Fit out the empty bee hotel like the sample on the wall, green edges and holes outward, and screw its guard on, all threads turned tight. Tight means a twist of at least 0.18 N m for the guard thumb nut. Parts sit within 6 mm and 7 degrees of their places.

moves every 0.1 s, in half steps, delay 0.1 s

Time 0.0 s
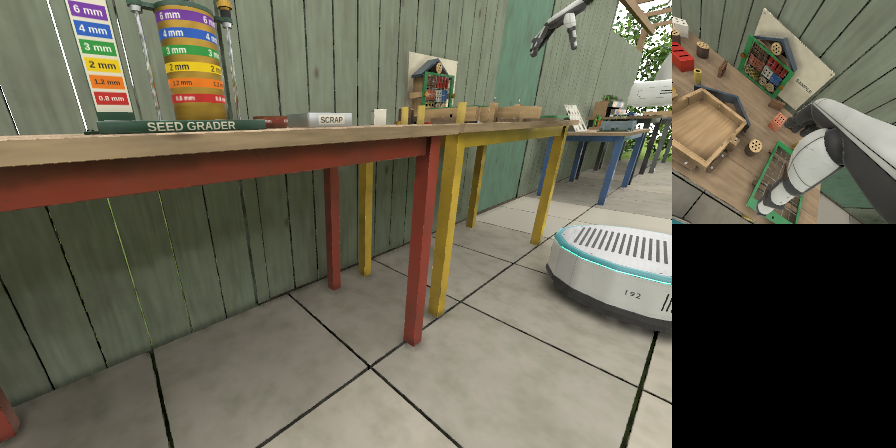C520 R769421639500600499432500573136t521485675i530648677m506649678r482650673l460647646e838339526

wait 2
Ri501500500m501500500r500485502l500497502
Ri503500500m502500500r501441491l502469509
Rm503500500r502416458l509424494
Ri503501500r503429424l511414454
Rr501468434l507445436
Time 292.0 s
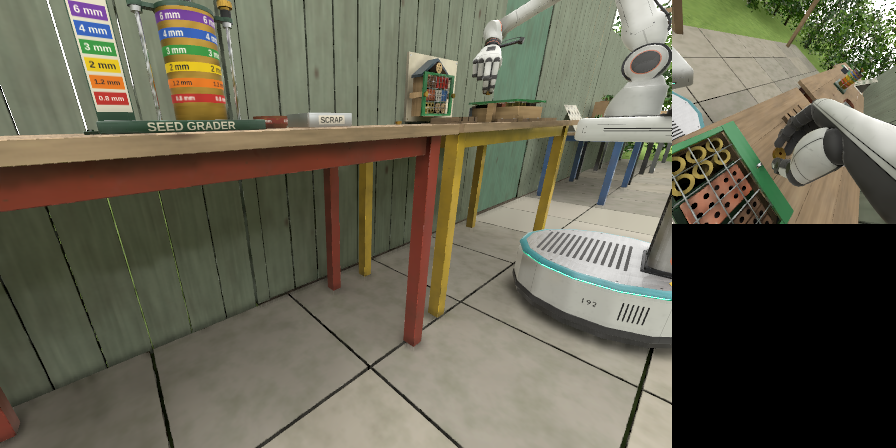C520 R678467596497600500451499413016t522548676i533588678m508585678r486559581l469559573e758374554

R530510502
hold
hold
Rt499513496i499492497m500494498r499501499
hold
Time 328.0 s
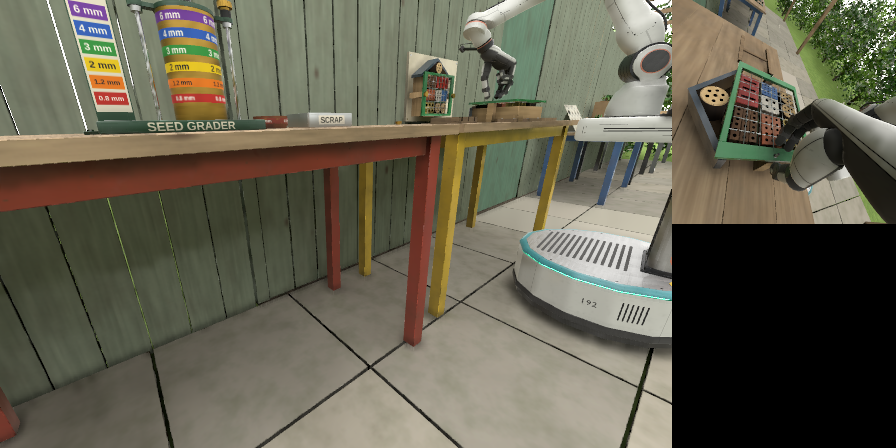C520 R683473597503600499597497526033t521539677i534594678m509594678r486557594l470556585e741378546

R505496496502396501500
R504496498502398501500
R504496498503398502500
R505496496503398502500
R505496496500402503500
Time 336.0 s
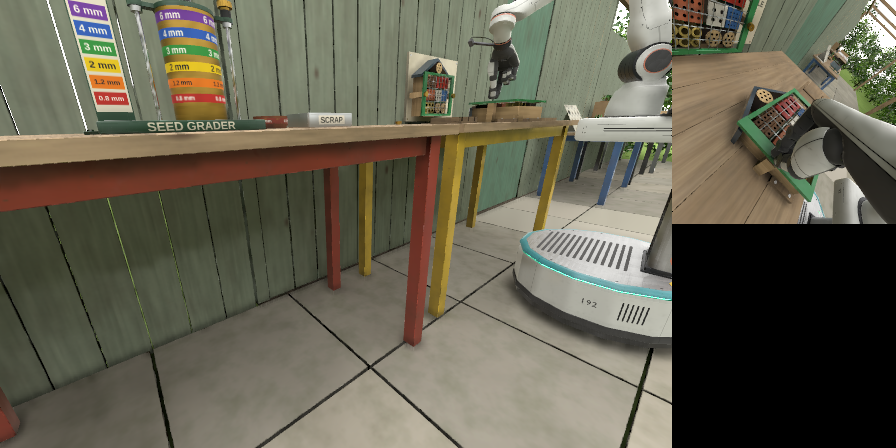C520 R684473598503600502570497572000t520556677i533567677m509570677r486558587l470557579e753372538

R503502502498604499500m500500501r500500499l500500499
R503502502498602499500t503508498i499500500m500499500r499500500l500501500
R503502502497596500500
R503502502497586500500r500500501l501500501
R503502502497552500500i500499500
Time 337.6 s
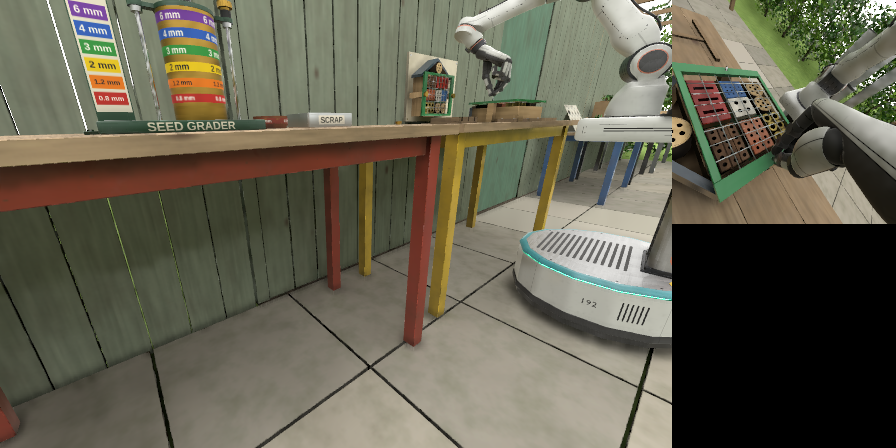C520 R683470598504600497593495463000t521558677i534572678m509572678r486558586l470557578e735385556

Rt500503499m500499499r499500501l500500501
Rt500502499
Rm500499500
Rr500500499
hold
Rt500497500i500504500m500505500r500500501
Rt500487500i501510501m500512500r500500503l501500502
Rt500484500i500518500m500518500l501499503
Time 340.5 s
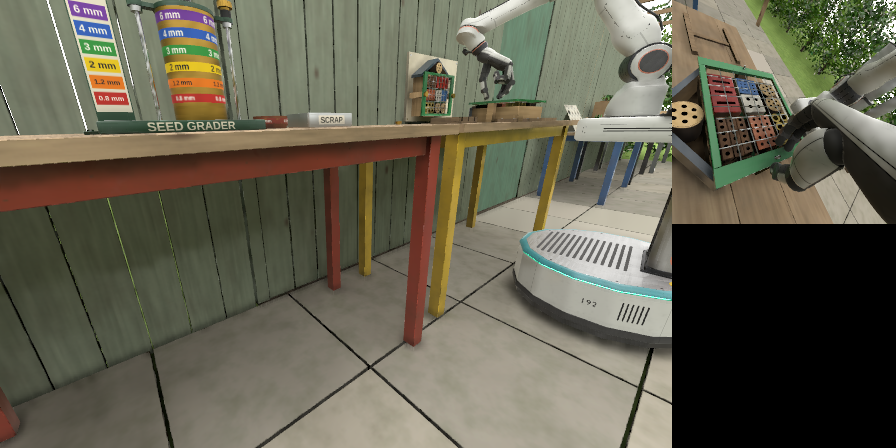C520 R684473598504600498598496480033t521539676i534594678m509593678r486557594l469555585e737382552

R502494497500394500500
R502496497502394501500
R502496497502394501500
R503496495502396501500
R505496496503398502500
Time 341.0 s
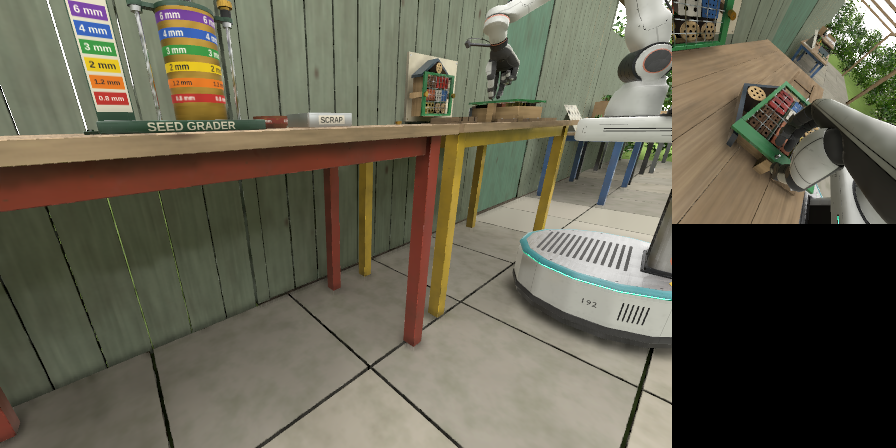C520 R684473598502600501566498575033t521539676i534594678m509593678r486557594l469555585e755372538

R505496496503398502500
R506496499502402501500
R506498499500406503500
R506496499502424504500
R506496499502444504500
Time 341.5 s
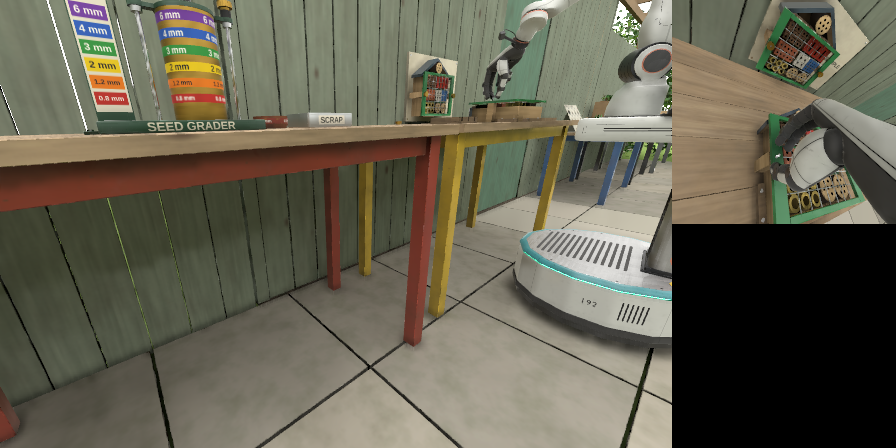C520 R684474597500600502478498598033t521539676i534594678m509593678r486557594l469555585e783368528

R503496500500456503500
R502498501500458503500
R502498501500460503500
R503498502499464502500
R503496502499468502500
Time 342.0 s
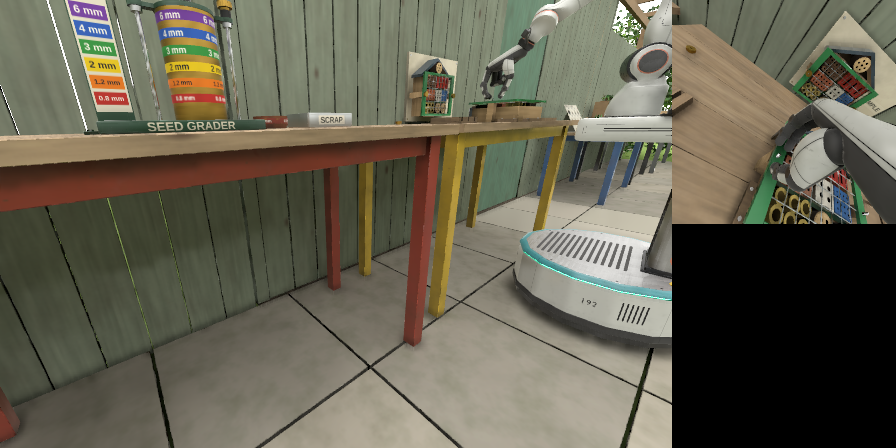C520 R685474597498600502437497578033t521539676i534594678m509593678r486557594l469555585e790369523

R503496502499470502500
R502498501499472502500
R502500501499472502500
R502500501500470500500
R502498501500468500500
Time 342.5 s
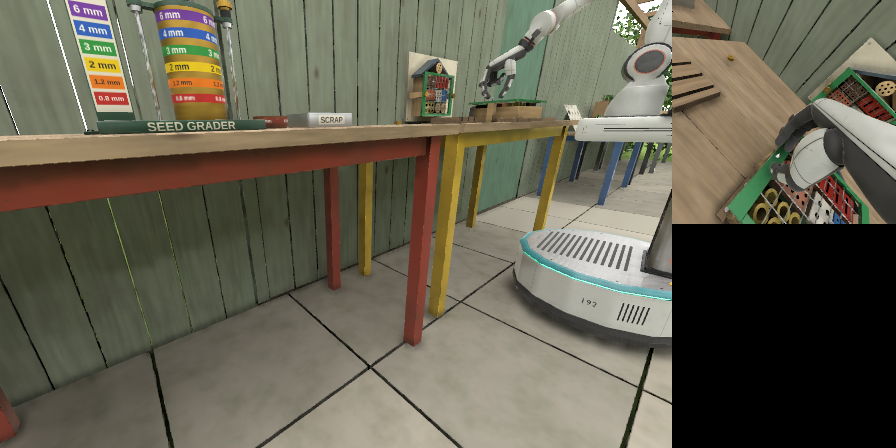C520 R685473597497600501418497557033t521539676i534594678m509593678r486557594l469555585e789369521

R502498501499468502500
R502498501499468502500
R502500501499462502500
R503500502500456500500
R502500504500454500500
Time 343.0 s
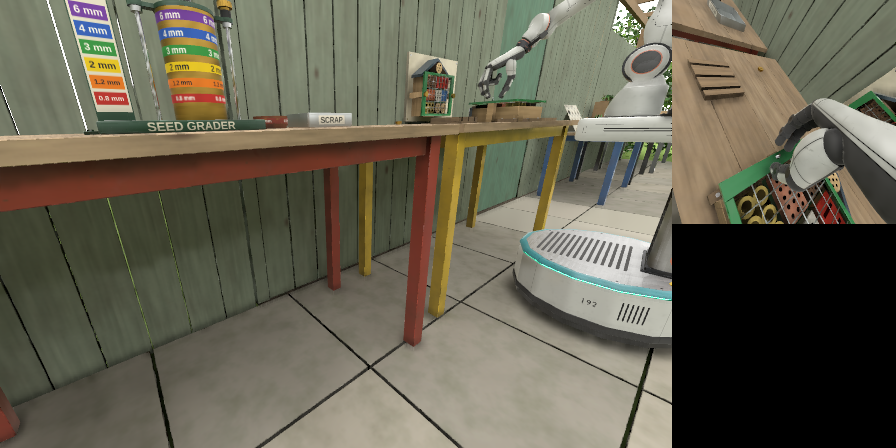C520 R685473597496600500404496528033t521539676i534594678m509593678r486557594l469555585e785368524

R500498503499450502500
R502500501497440500500
R503502502498426499500
R502502504498416499500
R500502503498404499500
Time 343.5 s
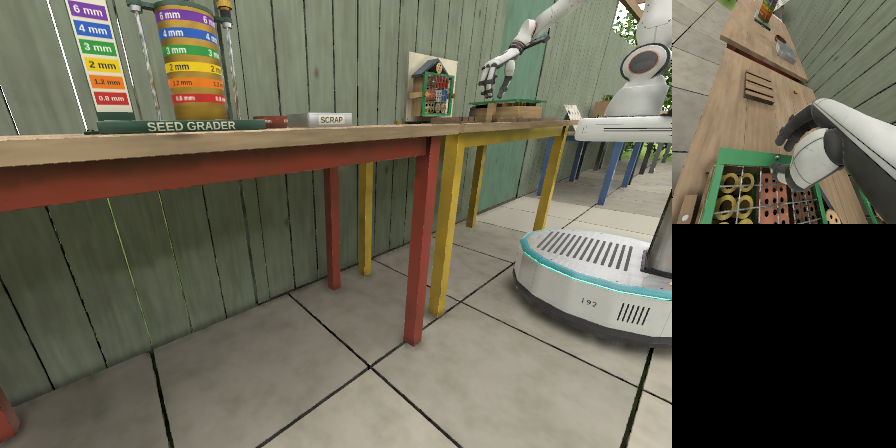C520 R684472598495600499402495482033t521539676i534594678m509593678r486557594l469555585e775368536

R502504501500402497500
R500506503498404496500
R500504503498426496500
R502504501498462496500
R504500498498490496500
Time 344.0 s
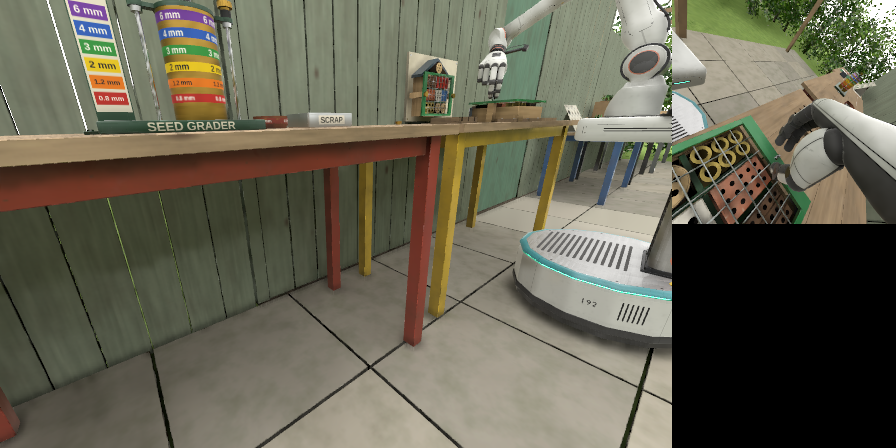C520 R684473598496600497455495411033t521539676i534594678m509593678r486557594l469555585e758375557

hold
hold
Rt500503500i500495500m500496500
R502500501t500504500
Ri500495500m500496500
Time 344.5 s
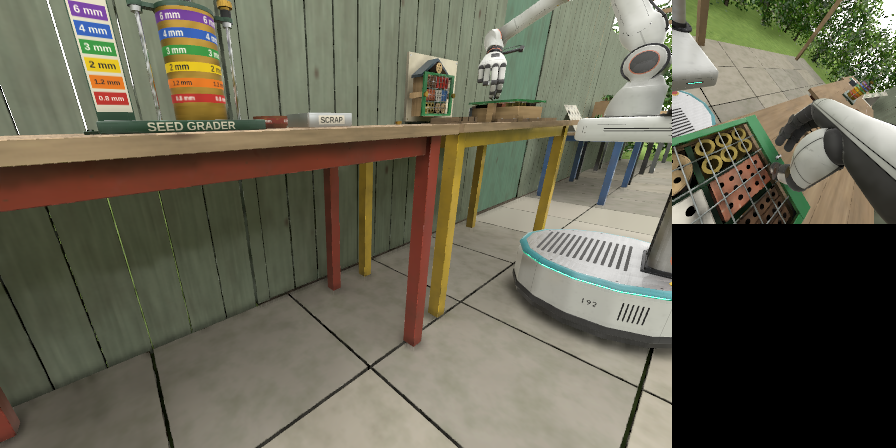C520 R684473598497600496459495409032t521540676i534593678m509593678r486557594l469555585e756376558

Rt500503500i500495500m500496500
Rt500503500i500495500m500496500
Ri500494500m500496501
Rt500503501i500494500m500496501
Rt500503500i500494500m500495500
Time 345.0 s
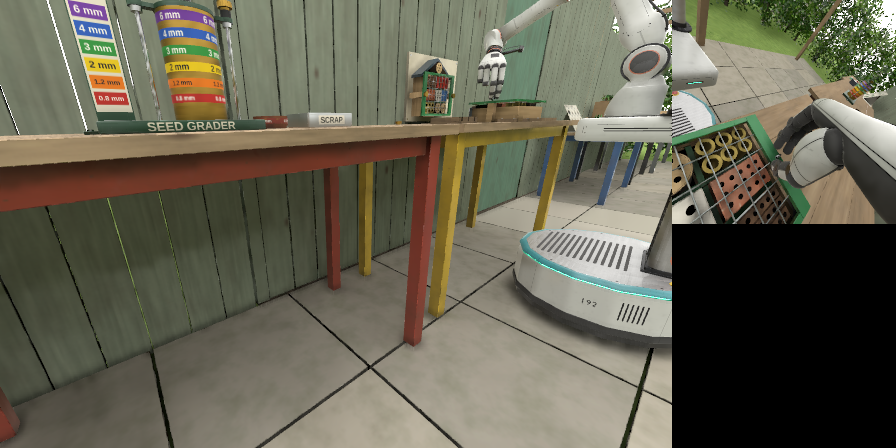C520 R684473598498600495459495409018t522545676i534584678m509586678r486557594l469555585e756376559

Rt500504500i500494499m500494499
Rt499505500i500494500m500494500
Ri500495500m500495500
Rt500504500m500495500
Rt500505500m500496500
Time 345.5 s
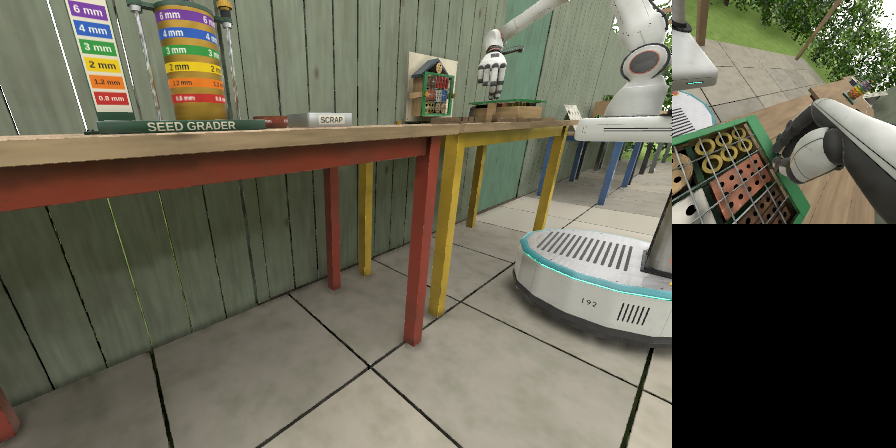C520 R684473598498600495459495409004t521551677i534575678m509578678r486557594l469555585e756376559

Rt500505500m500497500
R503498500500512500500t500505500
R503498500500544500500t500501500i500499500
R504498498502572501500t501506498i499496499m500496498r500501498l501501499
R503498495502588501500t501512496i498494498m499494497r500500496l501501496
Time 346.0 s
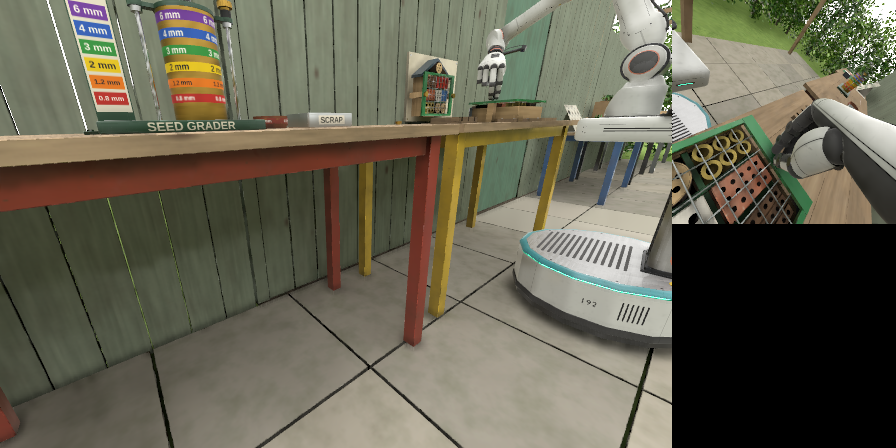C520 R684473599498600496446495416000t521557677i534573678m509574678r486557594l469555585e759375556

R503496495502594501500t502518494i498491497m499491496r500500496
R502496497503592502500i498492497r500500496l501501496
R501496496503586502500r500500496l501501496
R499496494503572502500m500495498r500500496
R499496494503560502500r500501496l500501497
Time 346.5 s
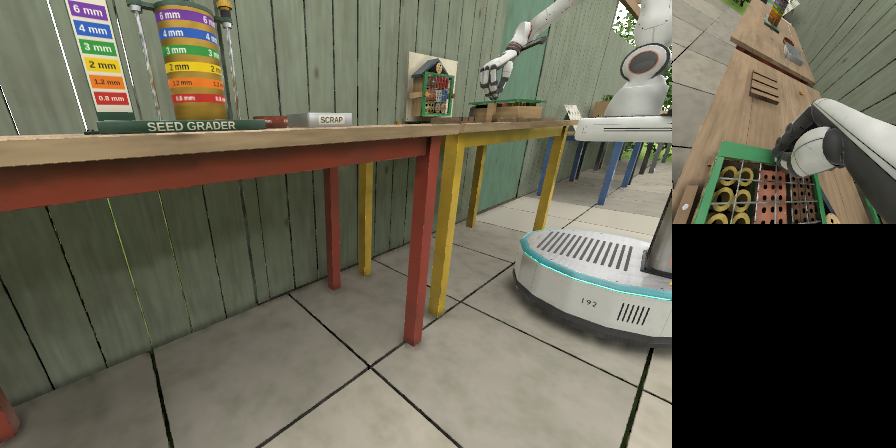C520 R685474598498600498402497483000t522560676i532566676m509569676r486557588l470557579e775368536

R498498496504554501500i499496498r500501496l500501497
R498498496504548501500t501513495i499495498r500501496l500501497
R498498496504540501500t500510496i499497499m499497498l500501497
R498498499502536501500t499507498i499499500m499498499r499502498l500501499
R498500499502532501500t499504499i499499500m500499500r499502501l500500501
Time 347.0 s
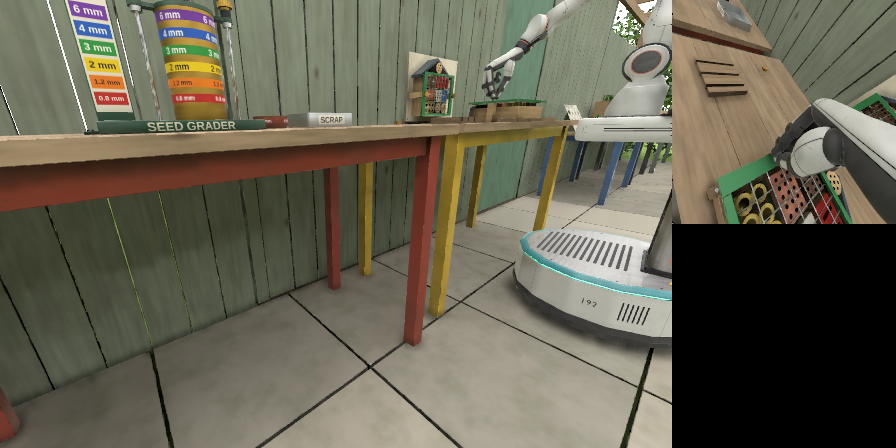C520 R685474598498600500405498531000t523560676i534568677m509569677r486558582l469558574e785368525

R498498499503532500500r500501503l501499503
R498498499503532500500r500500504l501498503
R498498499503530500500r500499503l501499503
R498498499503530500500t499505498
R497500500500530500500r500500501
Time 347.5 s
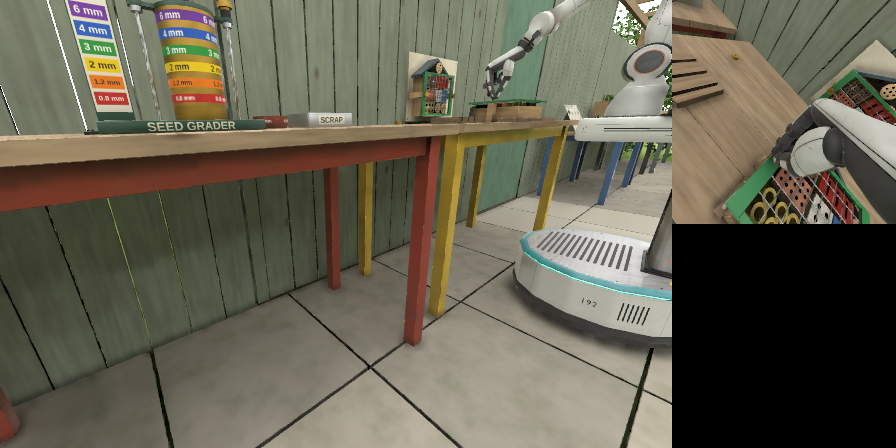C520 R685474597499600501419498558000t523559676i533569677m509569677r486559586l470557577e789368522

R497500500500532500500r500500501
R499498502503532500500
R499498502503534500500
R499498502501534498500
R496498502501540498500
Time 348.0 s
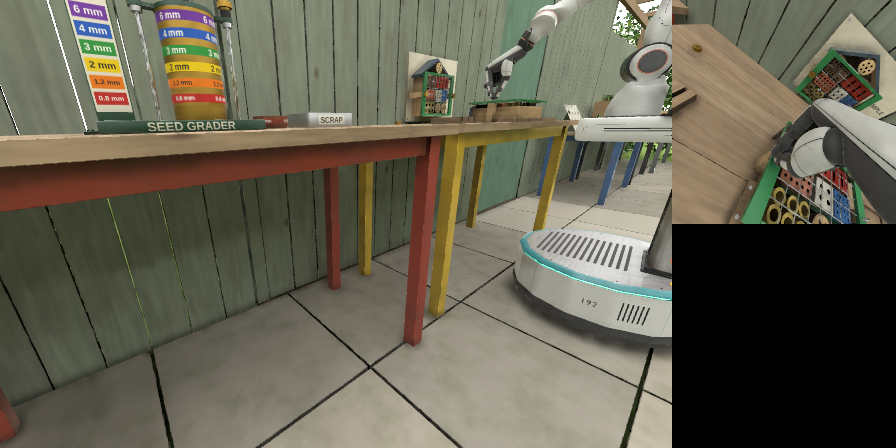C520 R685474597499600502440498580000t522560676i533568677m509568677r486558587l470557578e790368523

R498498503501556498500
R498500503503566500500
R496500502504578498500
R496500502502590497500
R498500503501594496500
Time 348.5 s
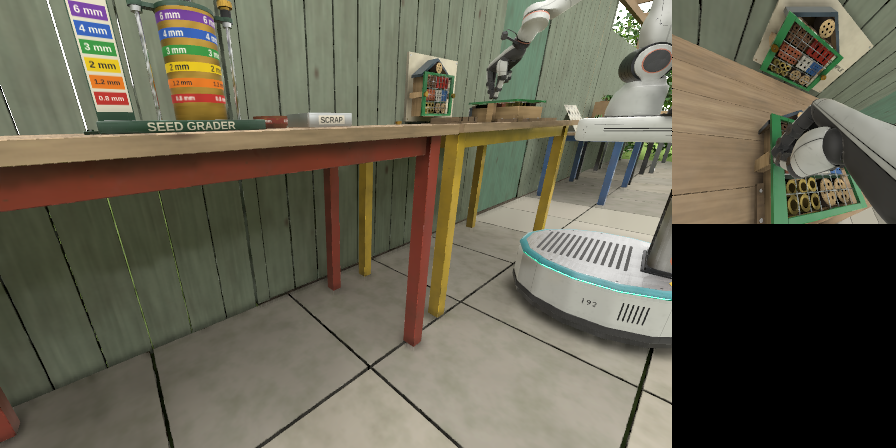C520 R685474597501600502491498600000t523559676i533568677m509569677r486558587l470557578e780368529

R499500504500596497500
R499502504500598497500
R499502504500596497500
R499502504500596497500
R502504504500594497500
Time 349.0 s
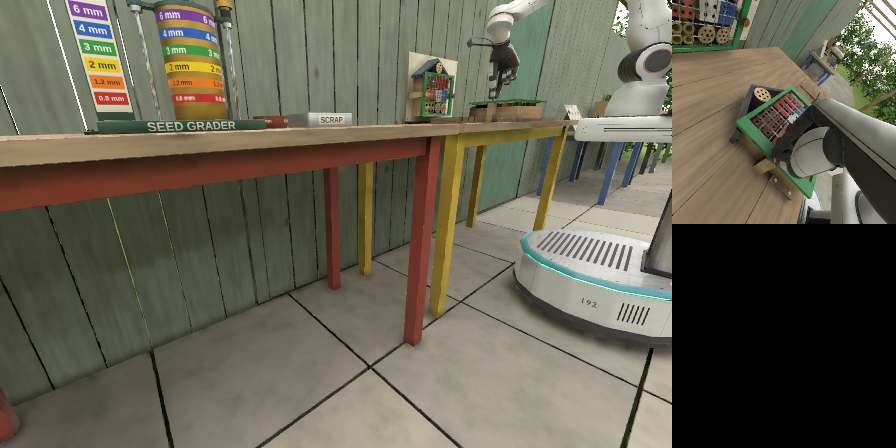C520 R684473598503600501572497569000t523558676i533570678m509569677r486558587l470557578e752373539

R502504504500596497500
R503502502498596499500
R503502502498592499500
R505502503498584499500
R503502502498558499500
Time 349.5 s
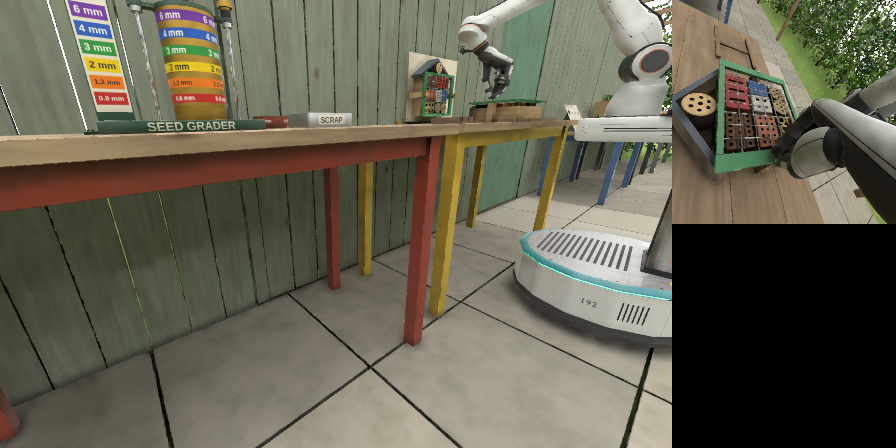C520 R683473598504600498599496489000t521559676i534571678m509568677r486558587l470557578e736383552

R504500501497524500500
hold
hold
hold
hold
R504494501r500500499
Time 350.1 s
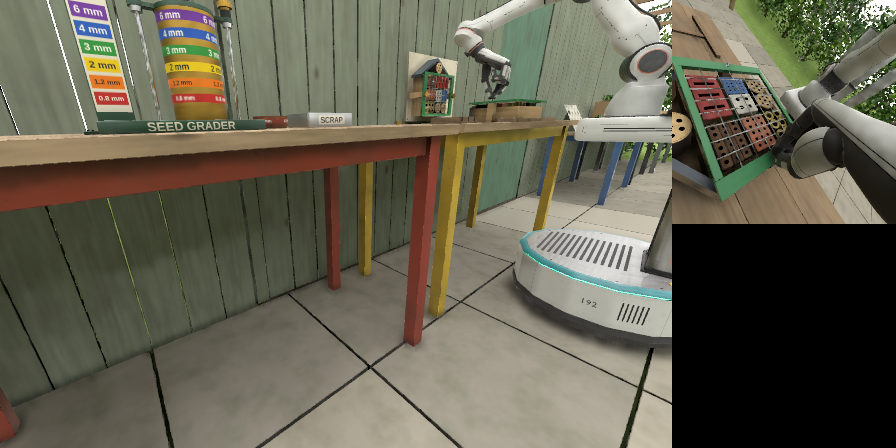C520 R683473598504600496593495463000t520559676i534571678m509568677r486558587l470557578e734386557

R504486501r500500498l500500499
R503482500r500501497l500500498
R501484498t500503499i500501499m500503500r500500498
R503490500r500500501l501500501
Rr500499503l501499503
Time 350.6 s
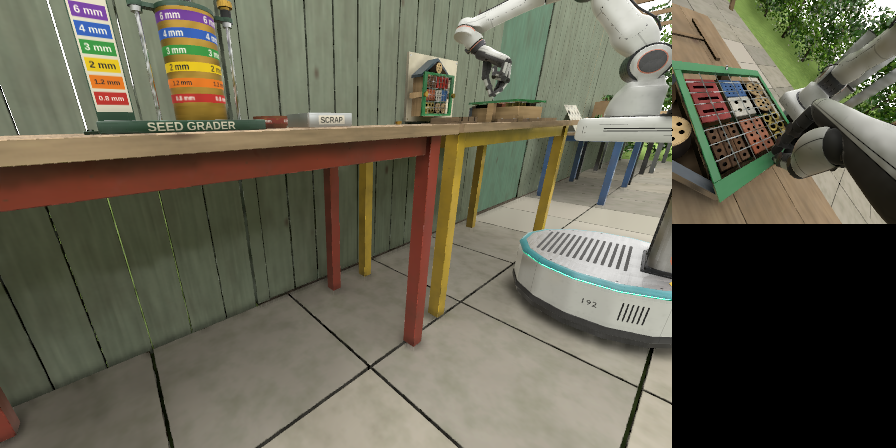C520 R683470598504600496593495463000t522559676i534572678m509571677r486559585l469557577e735385557

R503498500r500500502l501500502
hold
Rt500501500
Rt499496501i500503501m500505501r500500501l500499501
Rt499487501i500510501m500512501r500500503l500499503
Rt499483501i500514501m500520502l500499505
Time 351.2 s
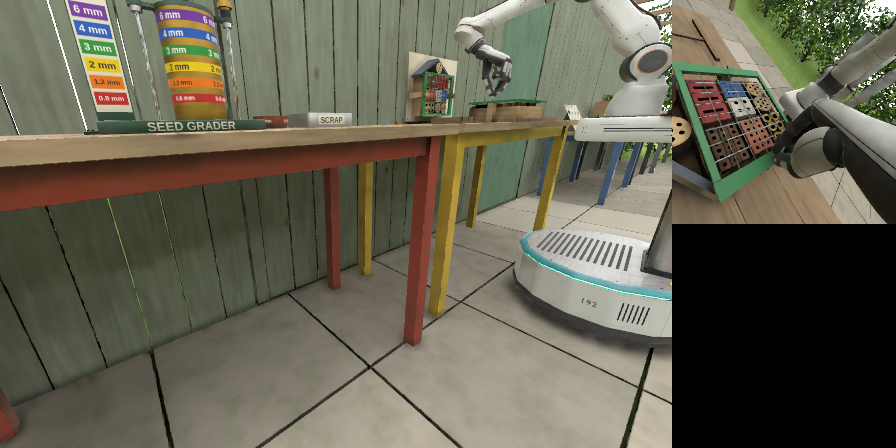C520 R683470598504600496593495463000t522558676i534575678m509574677r486558588l470556579e735385557

Rt500484500i500516500m500517500r499500503l501499504
Ri500512500r499500503l500500503
hold
Rr500499502l500500501
Rl501500500
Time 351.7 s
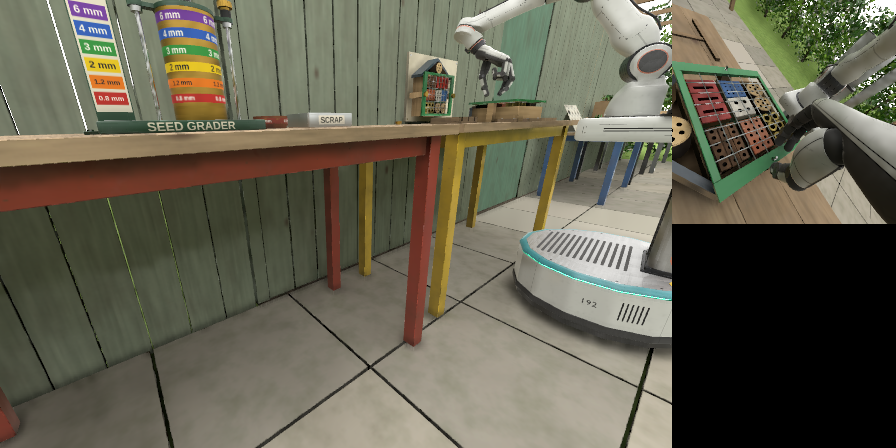C520 R683470598504600496593495463033t521540676i534594679m509594678r485558593l469556585e735385557

hold
hold
Rr500500501
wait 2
R501512491503500502500
R502522484
R500516486503500502500
R501504496
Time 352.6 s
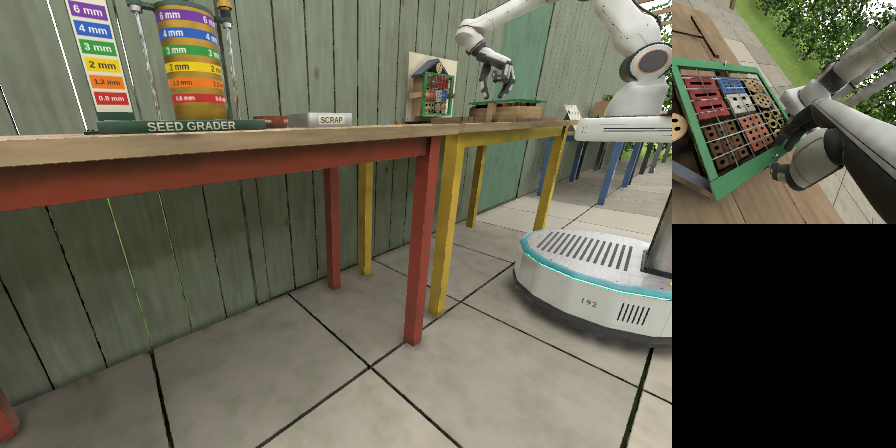C520 R683473596503600497593496463033t521539677i534594679m509594678r486557594l470556585e735385556

hold
hold
R503496500500466500500
R503494500500428500500
R502492494500406500500
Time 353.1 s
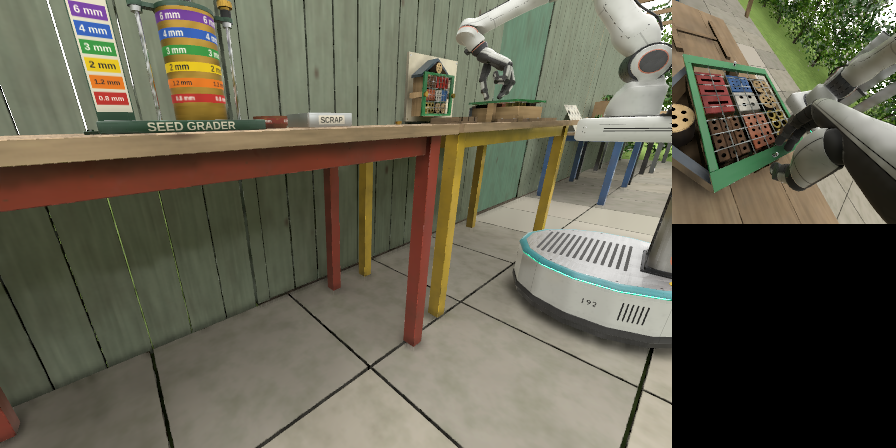C520 R683474596503600498598497480033t521539677i534594679m509594678r486557594l470556585e735384554

R502494497501400498500
R502496497503396500500
R502496497502394501500
R505496496502394501500
R505496496502394501500
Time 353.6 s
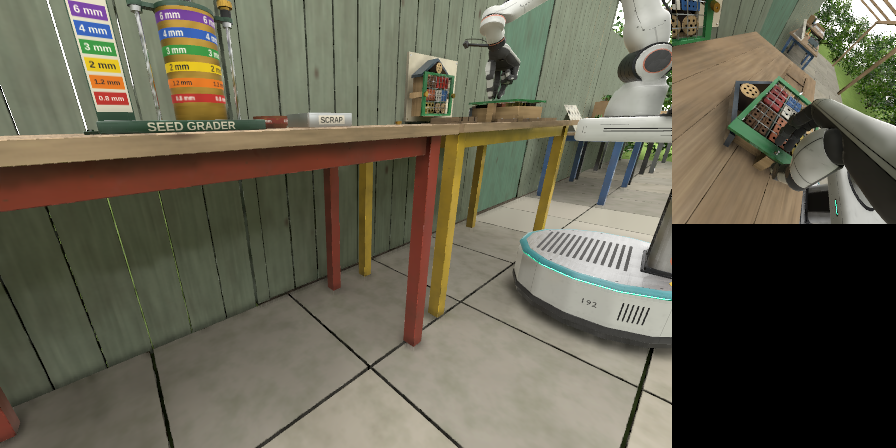C520 R683473596502600500573498569033t521539677i534594679m509594678r486557594l470556585e750374540

R504496498502398501500
R505496496502398501500
R507498497500402503500
R506498499500404503500
R506496499500422503500
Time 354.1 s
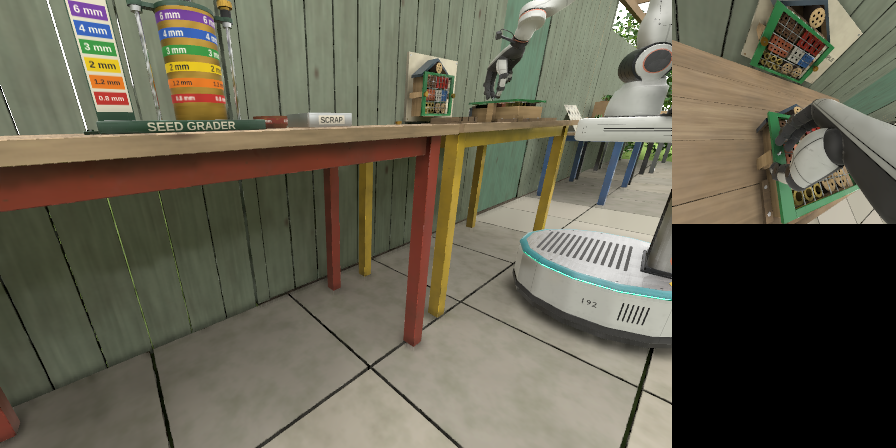C520 R684474595501600501486499599033t521539677i534594679m509594678r486557594l470556585e779368530

R504496501500442503500
R503498500500456503500
R504498501500458503500
R503498502500460503500
R502498504500464503500
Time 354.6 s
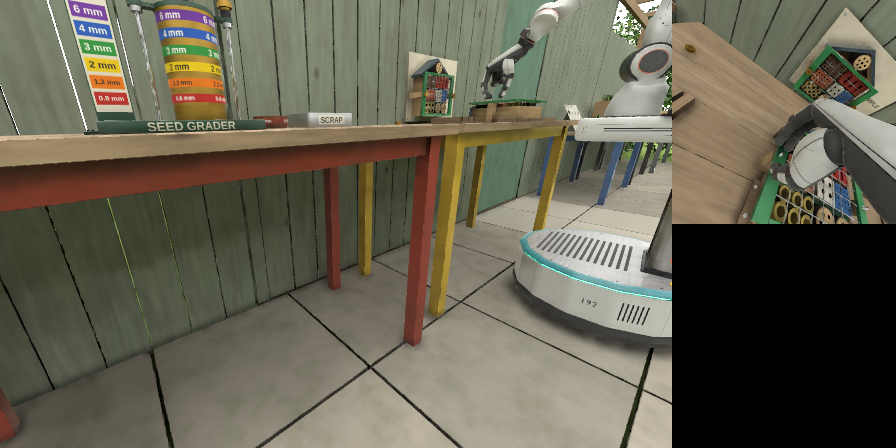C520 R684473595499600501442499582033t521539677i534594679m509594678r486557594l470556585e790368523

R503498502500468503500
R503498502499470502500
R503498502499472502500
R502498501499470502500
R502498501499470502500
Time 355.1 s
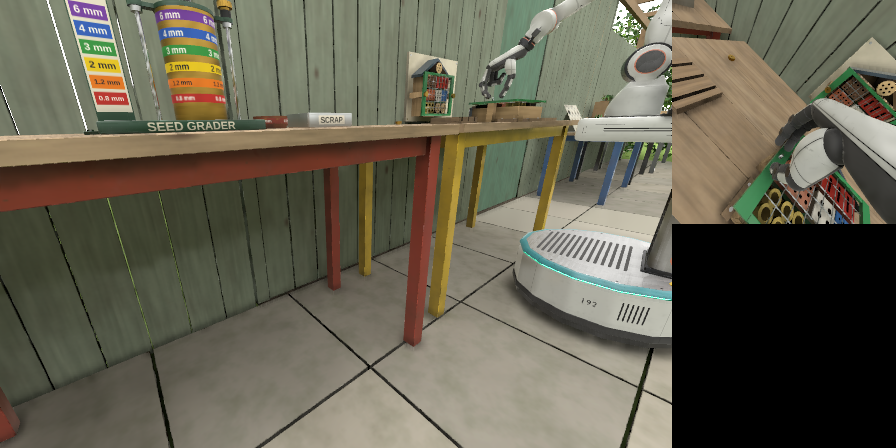C520 R684473595498600501418498558033t521539677i534594679m509594678r486557594l470556585e790369521

R502500501500470500500
R502500501500468500500
R502500501499464502500
R503498502499460502500
R503498502499456502500
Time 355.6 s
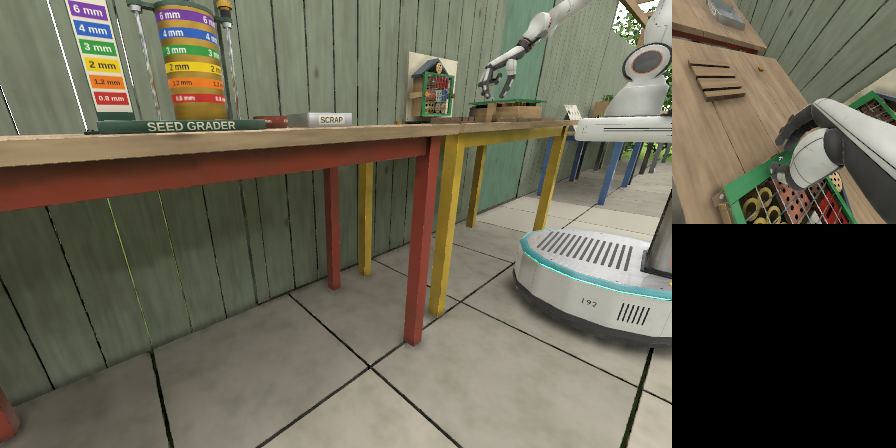C520 R684473596497600500405497530033t521539677i534594679m509594678r486557594l470556585e786368523

R502500501500454500500
R500500503498450499500
R502500501498438499500
R503502502498426499500
R502502504498416499500
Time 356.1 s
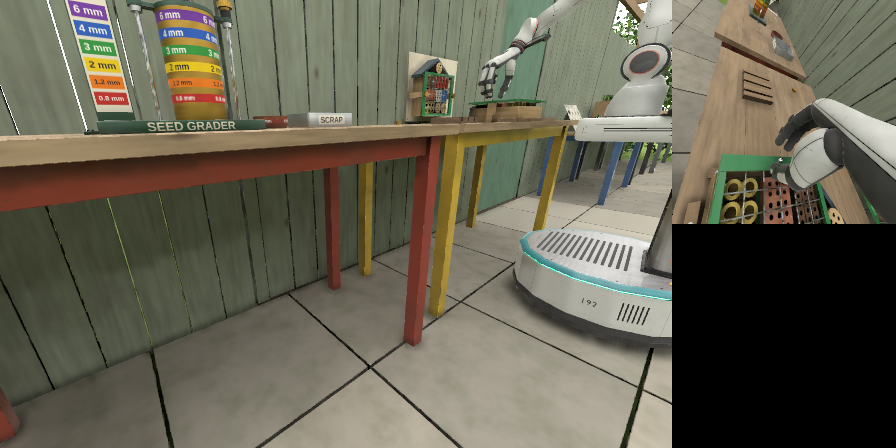C520 R684472596496600499402496480033t521539677i534594679m509594678r486557594l470556585e778368532

R502504504498404499500
R502504504497400498500
R500504503497408498500
R502504501498430496500
R503502500498466496500
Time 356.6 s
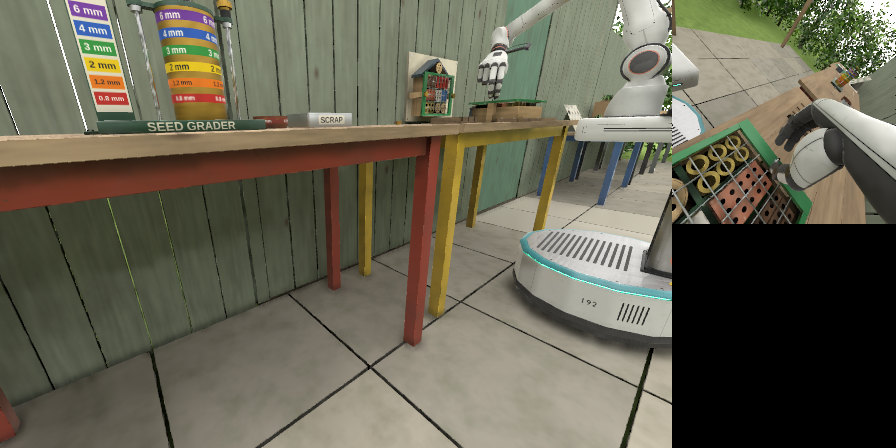C520 R683473596496600497451495413033t521539677i534594679m509594678r486557594l470556585e760373554

R503500500
hold
hold
hold
Rt500502500i500496499m500498500
Rt500505500i500493499m500495500
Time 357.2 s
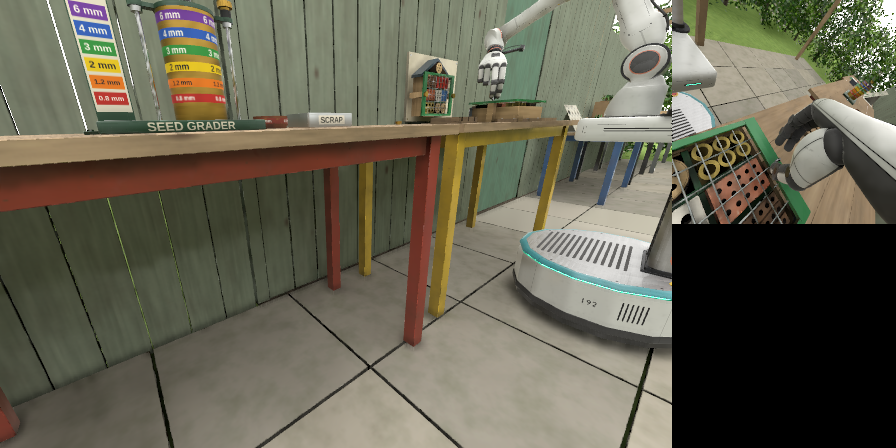C520 R683473596498600496458495409033t521539677i534594679m509594678r486557594l470556585e757376557

hold
R502500501t500504500i500495500m500495500
Rt500504500i500496500m500495500
R503498500t500504500i500496500m500495500
Rt500504500i500496500m500495500
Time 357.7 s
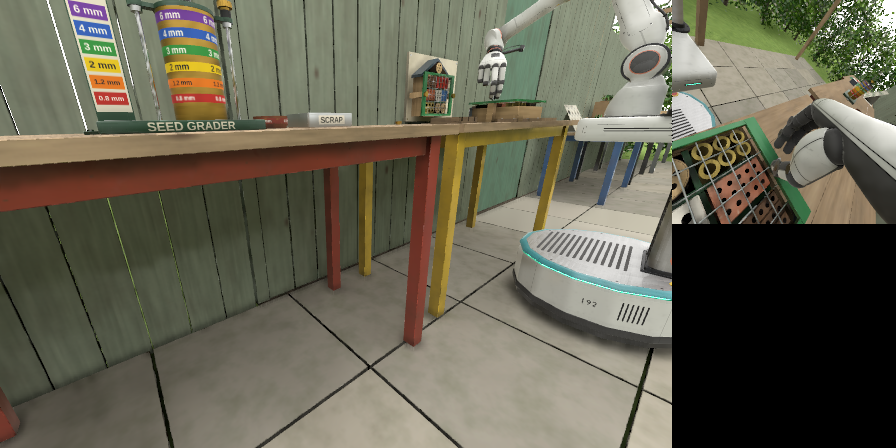C520 R683473597498600496458495409020t522545677i534586678m509587678r486557594l470556585e756376558

Rt500504500i500496500m500495500
Rt499504500i500496500m500495500
Rt499504500i500495500m500495500
Rt499500500i500495500m500495500
Rt500499500i500495500m500495500
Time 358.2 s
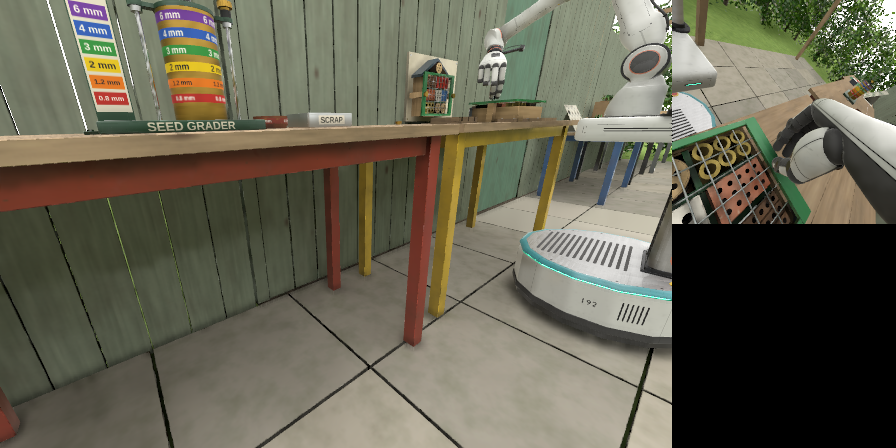C520 R684473597498600496458495409007t521550677i534579678m509579678r486557594l470556585e757376557

Rt500502500i499500500m500499500
Rt501508498i499499499m500499499r500500498l500500498
R503500500500502500500t501515496i498496498m499496497r500500496l501500496
R503500500500530500500t502520493i498493497m499493496r500500496
R503498500500564500500t501515495i499495498m499496498r500500496l501501496
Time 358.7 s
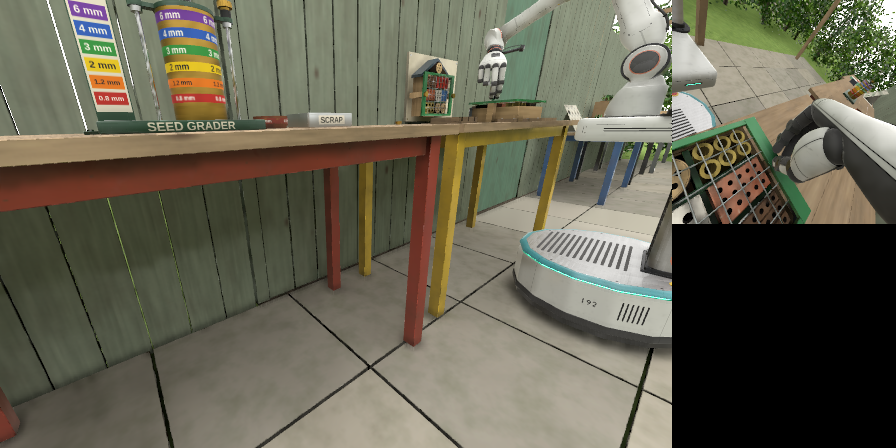C520 R684473597498600496458496410000t522553676i533575677m509574677r486557592l470556583e757376557

R502498497500586500500t501512496r500500496l501501496
R501498498502596501500t500505499i501501501m500502502r500501496
R503500500502596501500t500501500i501502501m501503502r500501497l500501497
R503500500503592502500i500501501r500502499l500500499
R503500500503578502500t500502500i500499500r500501500l500500501
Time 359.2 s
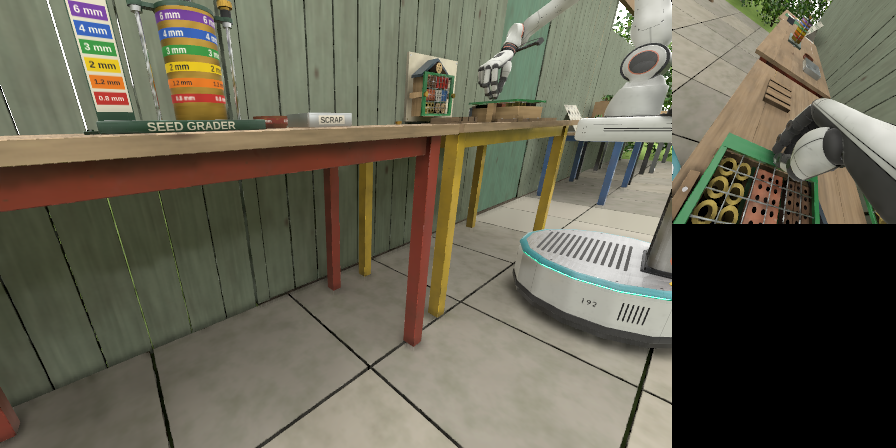C520 R684473598498600497407497463000t522558675i533574677m508572676r486558586l470557577e771369541

R503498500503562502500r500500501
R501500498503554502500m500499500
R501500498503552502500r500500501
R501500498503546500500t500503499l501500501
R501498498503538500500i499498500m500499500
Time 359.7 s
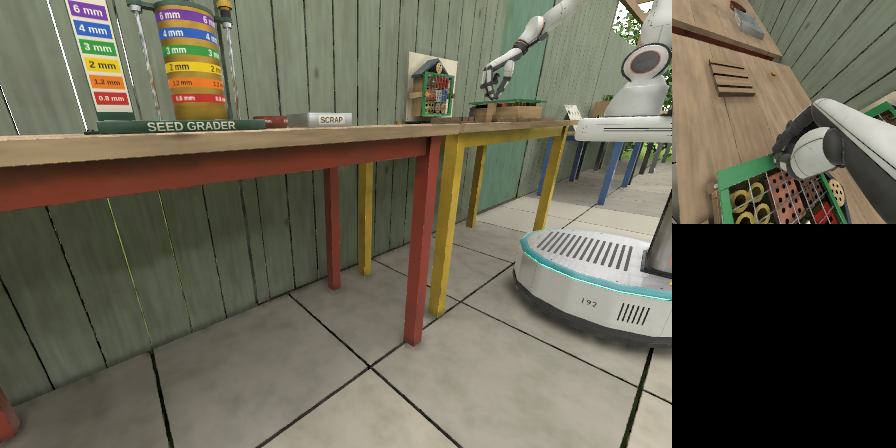C520 R684474598497600499403498522000t522558676i533574677m509573677r486558587l470557578e783368527

R500498500502534501500
R501498498502532501500
R498498499503532500500t500503499i500498499m500498499
R498500499503532500500
R500500500503530500500t500503499
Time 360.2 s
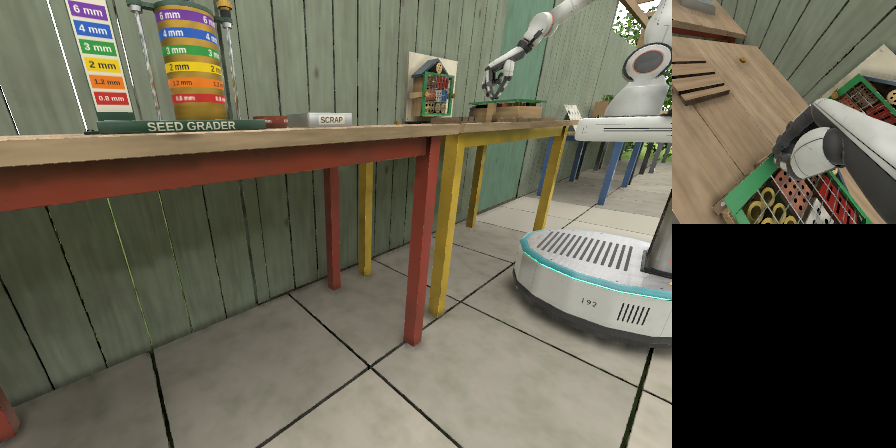C520 R685474597498600500415498553000t522558675i533573678m509572677r486558587l470557579e788368522

R500498500500530500500
R500498500500532500500
R500500500501532498500
R500500500501534498500
R500500500501536498500
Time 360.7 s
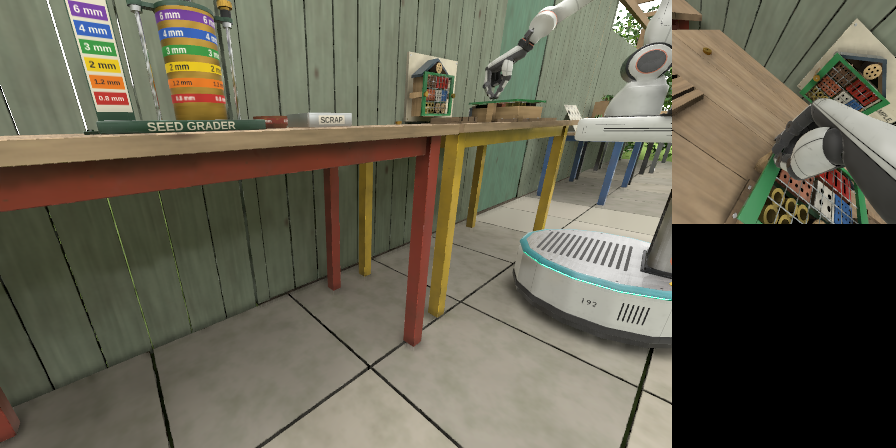C520 R685474597498600501434498575000t521558675i533573677m509571676r486558587l470557579e790368523

R500500500501536498500
R499500502501548498500
R499500502501564498500
R499500502501578498500
R499500502502588497500
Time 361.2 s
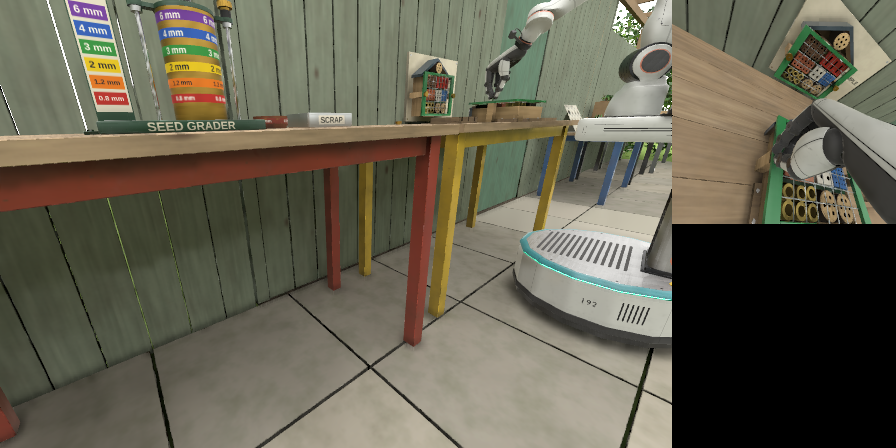C520 R684474597499600501472498596000t522558675i533573677m509571676r486558587l470557579e785368527

R499500502501594496500
R499502502500590497500
R499504502500578497500
R500504500498546496500
R503502500t500501500i500499500m500501501
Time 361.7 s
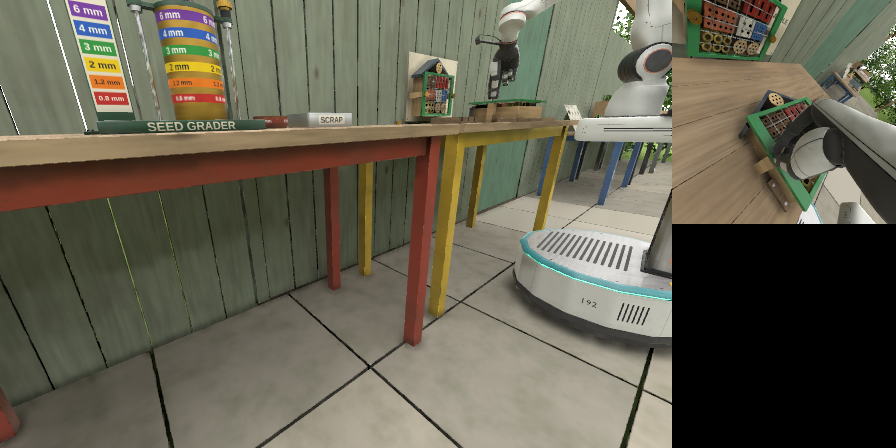C520 R684474598501600502550497586000t522558675i533573677m509572676r486558587l470557579e761370535

Rt500503499m500499500
hold
Ri499498499
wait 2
Rr499500499l500500499
R502496501m500499500r499500498
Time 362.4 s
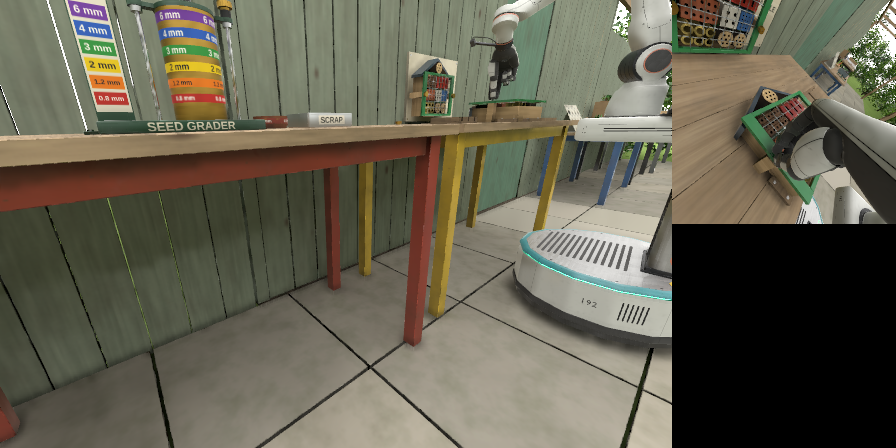C520 R684474597503600501555497583000t522558675i533573677m509572677r486558587l470557579e758371536

R502488501r499501497l500501498
R504484501t500501500i500499500m500501500r500501497l500501498
R503482500r500501499
R503486500l501499500
Ri500499500r500500501l501499501
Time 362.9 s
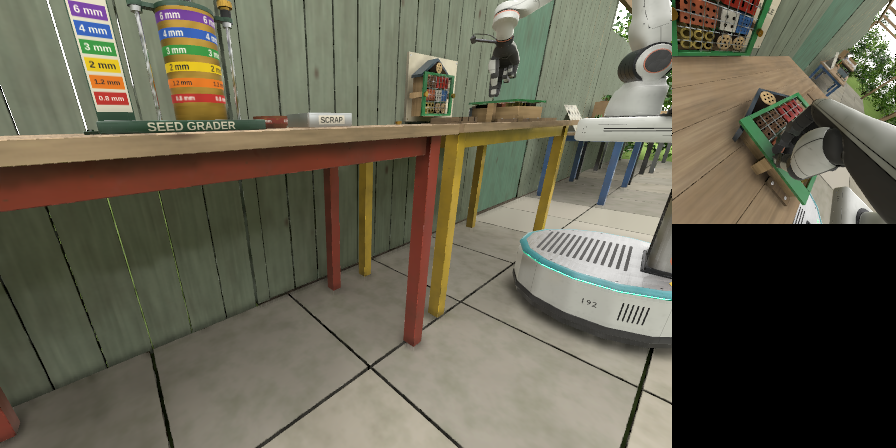C520 R684471597503600501555498583000t522558676i533573678m509573677r486559584l469558576e759370536

Rt500501500
Rr500499501l501500501
Rr500500501l501500501
Rt500498500i500502500m500502501r500500502l501500502
Rt500491501i502514502m500510501r500500503l500499502
Rt500484501i501516501m500517502r500497505l500500504
Rt500484500i500517499m500518500r500498505l500500504
